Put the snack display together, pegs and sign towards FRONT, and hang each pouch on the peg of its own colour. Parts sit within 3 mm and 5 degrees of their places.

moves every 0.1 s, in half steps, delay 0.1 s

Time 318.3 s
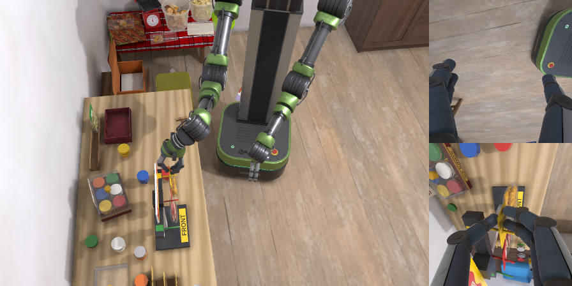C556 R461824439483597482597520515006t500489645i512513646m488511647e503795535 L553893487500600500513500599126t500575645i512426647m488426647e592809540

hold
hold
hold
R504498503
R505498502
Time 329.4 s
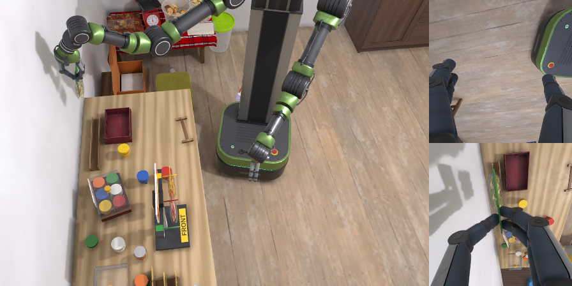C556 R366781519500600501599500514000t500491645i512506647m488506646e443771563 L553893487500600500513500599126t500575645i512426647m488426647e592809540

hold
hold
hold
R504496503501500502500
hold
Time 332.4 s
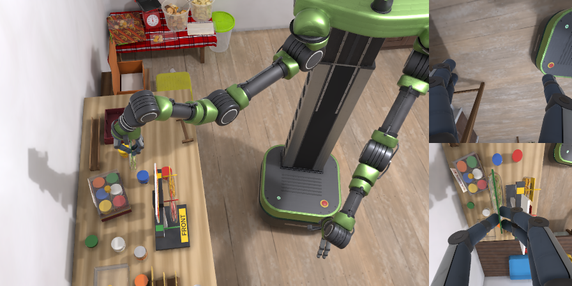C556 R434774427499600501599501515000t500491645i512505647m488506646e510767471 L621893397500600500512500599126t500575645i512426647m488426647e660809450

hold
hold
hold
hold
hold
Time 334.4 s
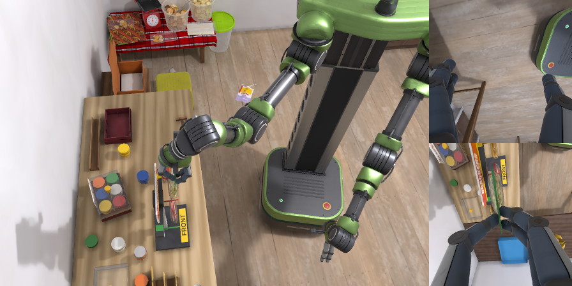C556 R476754390496600500599504510000t500491645i512505647m488506646e534757445 L623893394500600500512500599126t500575645i512426647m488426647e663809448

R619522430504502500500
R594560437
R565596447
R534624460502500499500
R512638470
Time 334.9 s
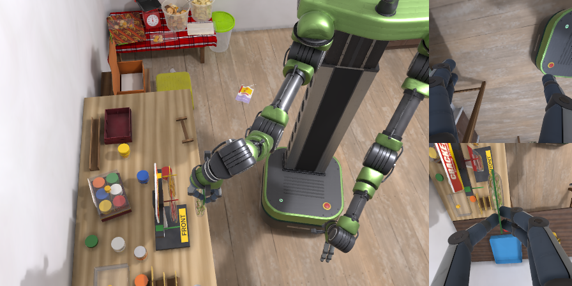C556 R497760377496600502600504509000t500491645i512505647m488506646e547760437 L624893394500600500512500599126t500575645i512426647m488426647e663809448

R496642482
R485644487
R477644493498500501500
R471642499497500504500
R464642504497498504500
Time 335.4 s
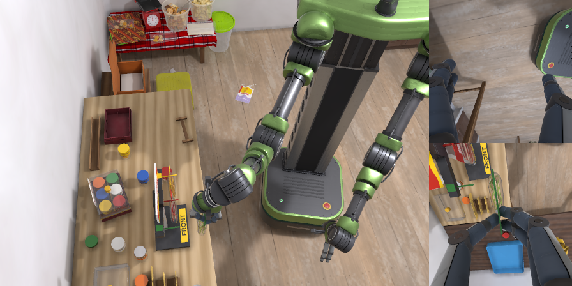C556 R497787373496600503600504509000t500491645i512505647m488506646e549775440 L623893394500600500512500599126t500575645i512426647m488426647e663809448

R460638508496498506500
R458630513
R460618514496498506500
R467596514495496504500
R475572512
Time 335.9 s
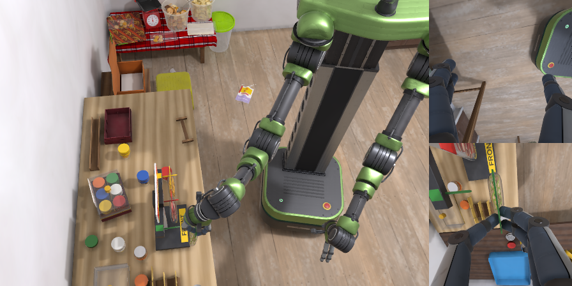C556 R489813373494600501599506510000t500491645i512505647m488506646e548788447 L623893394500600500512500599126t500575645i512426647m488426647e663809448

R485544510
hold
R497506504499500503500
hold
hold
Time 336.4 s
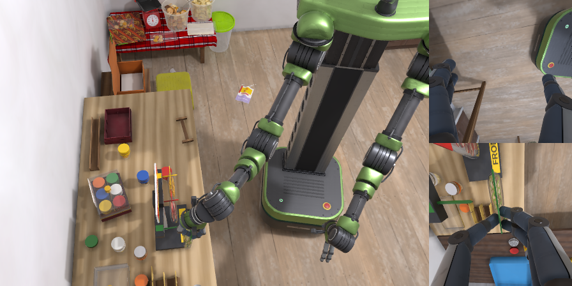C556 R485823374492600500599508511000t500491645i512505647m488506646e548792450 L623893394500600500512500599126t500575645i512426647m488426647e663809448

R504496503
R502496504
R491496504
R476498505500502500500
R463498506498504501500
R456498505
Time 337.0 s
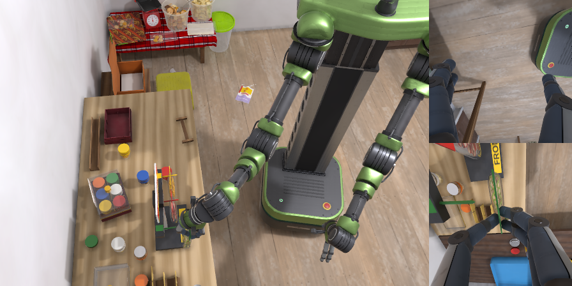C556 R484823375492600500599508511000t500491645i512505647m488506646e547792450 L623893394500600500512500599126t500575645i512426647m488426647e663809448

R460498504
R468498502
R471498500499500503500
R473500499498500505500
R473502499498498510500
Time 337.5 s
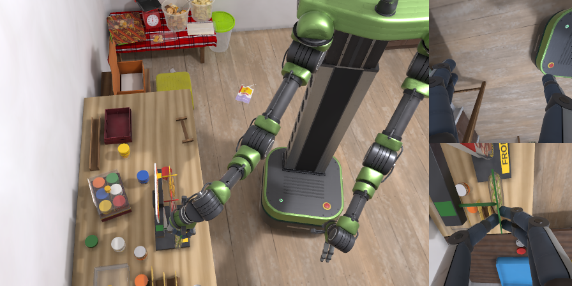C556 R476823375491600499599509509000t500491645i512505647m488506646e543787449 L623893394500600500512500599126t500575645i512426647m488426647e663809448

R475502499498496514500
R476502500497494517500
R480502501497494517500
R486500502
R495498503499498507500
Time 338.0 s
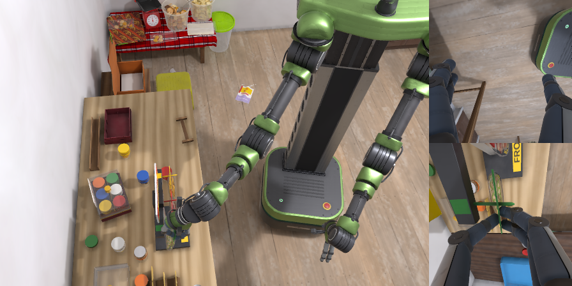C556 R470824374483599497598517511000t500491645i512505647m488506646e543788450 L623893394500600500512500599126t500575645i512426647m488426647e663809448

R499496503
hold
hold
Rt500506497i500495498m500495498
Rt500502499i500498499m500498499
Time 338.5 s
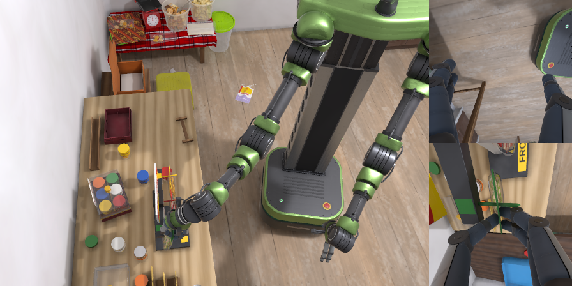C556 R469824374480598497597520512000t500491645i512505647m488506646e543789450 L623893394500600500512500599126t500575645i512426647m488426647e663809448

R504498503t500499500i500501500m500501500
Rt500498500i500502500m500502500
Rt500497500i500503500m500503500
Rt500496500i500504500m500504500
R504496503t500493500i500508500m500507500
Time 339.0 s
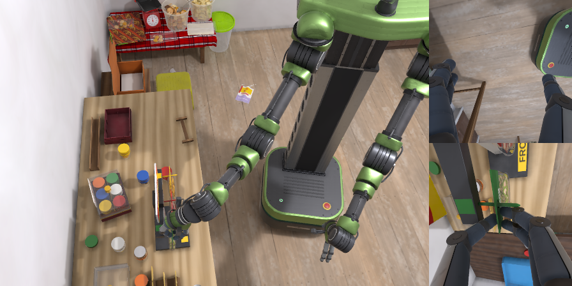C556 R469825374480598497597520512002t500489645i512508647m488508647e543789450 L623893394500600500512500599126t500575645i512426647m488426647e663809448

Rt500496500
hold
hold
hold
hold
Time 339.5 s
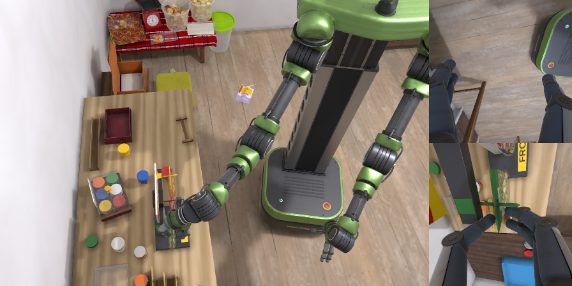C556 R469824374480598497597520512014t500484645i512515647m488515647e543789450 L623893394500600500512500599126t500575645i512426647m488426647e663809448

R506498504
hold
R508498503
hold
hold
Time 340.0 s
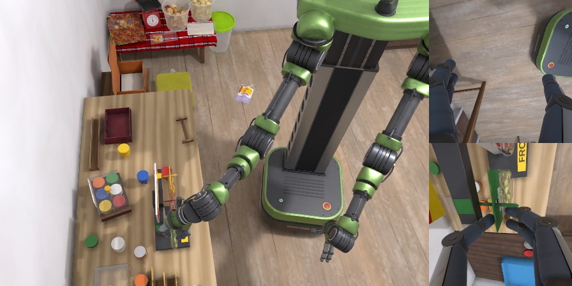C556 R469825374480598497597520512014t500484645i512516647m488515647e543789450 L623893394500600500512500599126t500575645i512426647m488426647e663809448

hold
R504496503
hold
hold
hold
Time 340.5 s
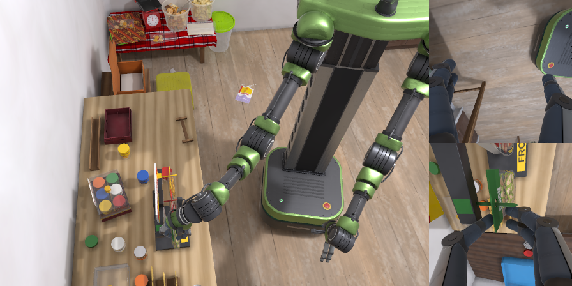C556 R470825374480598497597520512014t500484645i512516647m488515647e543789450 L623893394500600500512500599126t500575645i512426647m488426647e663809448

hold
hold
hold
R505482496
R507464486
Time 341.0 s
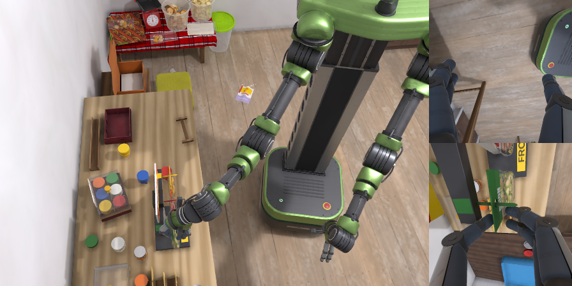C556 R470824374480598497597520512014t500484645i512516647m488515647e543789450 L623893394500600500512500599126t500575645i512426647m488426647e663809448

R515444475
R528434471t500496500i500504500m500504500
R557432475t500487500i500512500m500513500
R586434486t500480500i500520500m500521500
R614438497t500481500i500519500m500519500
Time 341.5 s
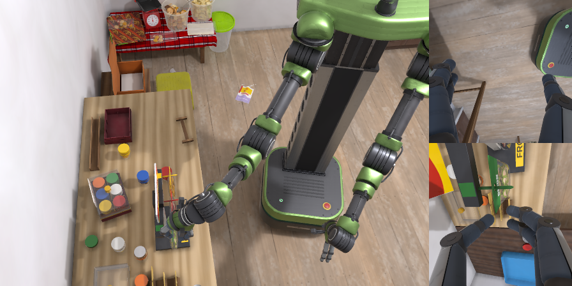C556 R473816370480598497597520512022t500479645i512519647m488519647e544784447 L623893394500600500512500599126t500575645i512426647m488426647e663809448

R628444508t500488500
R631450515i500506499
R623456517
R603466515
R578474514
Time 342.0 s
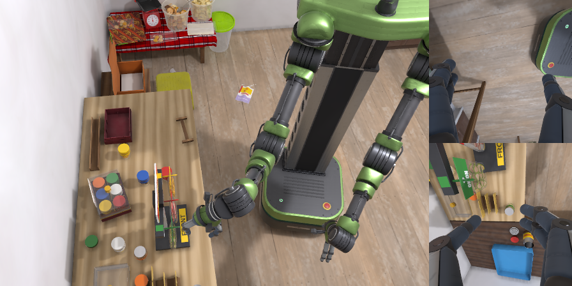C556 R495806370480598496597520512059t500461646i512538647m488537647e555792446 L623893394500600500512500599126t500575645i512426647m488426647e663809448

R549484510
hold
R512494503
hold
hold
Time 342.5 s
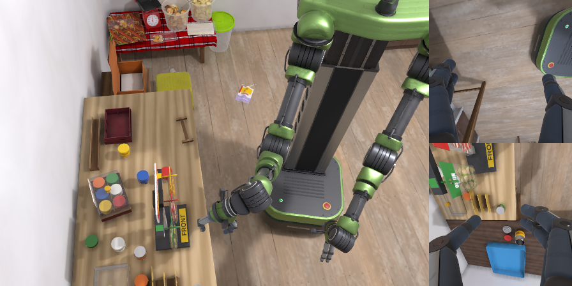C556 R505802372480598497597520512059t500461646i512538646m488537647e560795446 L623893394500600500512500599126t500575645i512426647m488426647e662809447

hold
hold
hold
hold
hold
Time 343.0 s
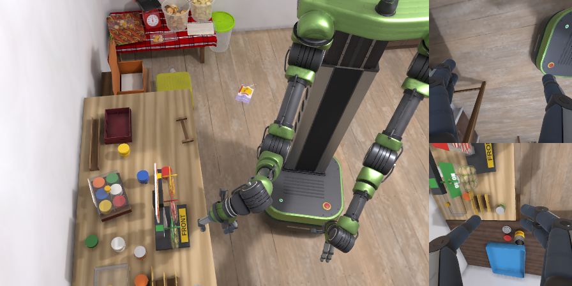C556 R505802372480598497597520512059t500461646i512538646m488537647e560795446 L623893394500600500512500599126t500575645i512426647m488426647e662809448

hold
hold
hold
hold
hold
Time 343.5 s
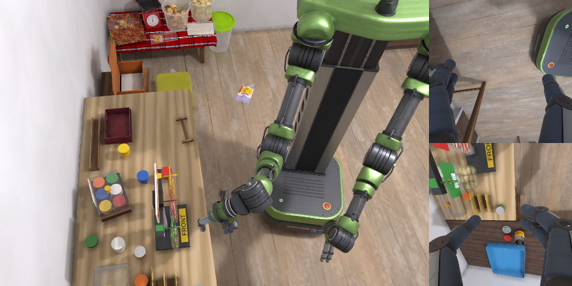C556 R505802372480598497597520512059t500461646i512538646m488537647e560795446 L623893394500600500512500599126t500575645i512426647m488426647e662809448

hold
hold
hold
hold
hold
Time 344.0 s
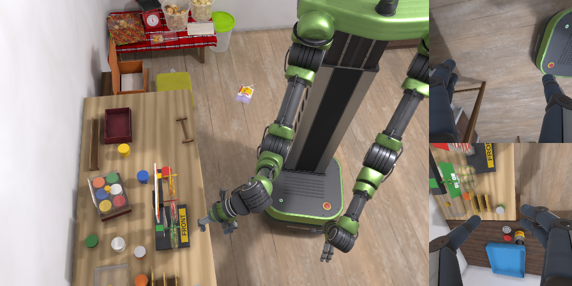C556 R505802372480598497597520512059t500461646i512538646m488537647e560795446 L623893394500600500512500599126t500575645i512426647m488426647e662809448

hold
hold
hold
hold
hold
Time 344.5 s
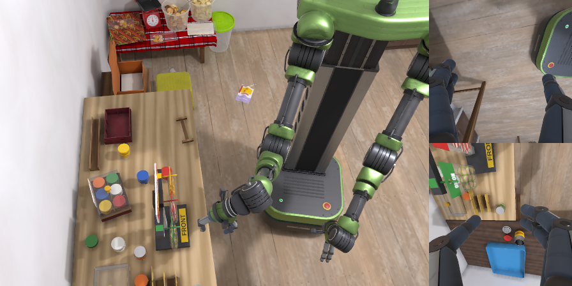C556 R505802372480598497597520512059t500461646i512538646m488537647e560795446 L623893394500600500512500599126t500575645i512426647m488426647e662809448

hold
hold
hold
hold
hold
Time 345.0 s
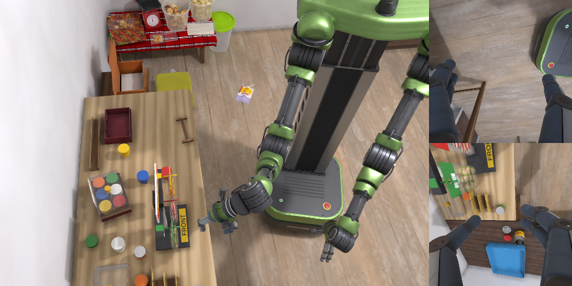C556 R505802372480598497597520512059t500461646i512538646m488537647e560795446 L623893394500600500512500599126t500575645i512426647m488426647e662809448

hold
hold
hold
hold
hold
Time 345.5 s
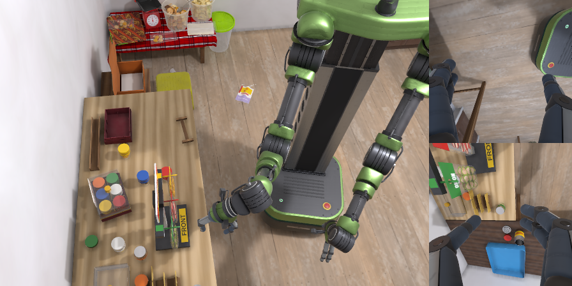C556 R505802372480598497597520512059t500461646i512538646m488537647e560795446 L623893394500600500512500599126t500575645i512426647m488426647e662809448

done
